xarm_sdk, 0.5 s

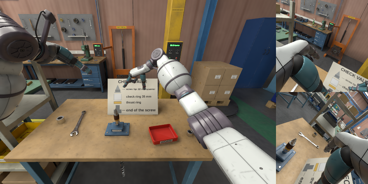R 885 138 277, 15 22 -96, -24 95 18, 83, tips 21 -14 152, 22 125 154, 8 54 93. L 666 340 467, 63 -41 -66, -61 -79 -9, 85, tips 21 14 152, 22 -129 153, 9 -54 93. Base. Camera 214 13 595, 88 13 -47, 14 -99 0
right.set_servo_cartesian([885.2, 137.6, 277.3, 169.2, 11.3, -168.2])
right.set_gripper_position(595)
right.move_thumb(21.4, -13.8, 151.8)
right.move_index(21.8, 125.4, 154.1)
right.move_middle(8.2, 54.2, 93.3)
left.set_servo_cartesian([665.9, 340.0, 467.0, -172.2, -47.9, -43.7])
left.set_gripper_position(609)
left.move_thumb(21.4, 13.9, 151.8)
left.move_index(21.8, -129.1, 152.5)
left.move_middle(8.5, -54.4, 93.4)
base.move(0.0, 0.0, 0.0)

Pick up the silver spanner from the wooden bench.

right.set_servo_cartesian([885.0, 137.4, 276.8, 169.2, 11.2, -168.2])
right.set_gripper_position(596)
right.move_thumb(21.2, -13.5, 151.9)
right.move_index(21.6, 129.5, 152.5)
right.move_middle(8.2, 54.2, 93.2)
left.set_servo_cartesian([695.6, 359.0, 411.7, -174.2, -30.0, -55.3])
left.set_gripper_position(610)
left.move_thumb(21.3, 13.5, 151.9)
left.move_index(22.1, -129.7, 152.5)
left.move_middle(8.8, -54.2, 93.6)
base.move(-0.1, -0.1, 0.0)
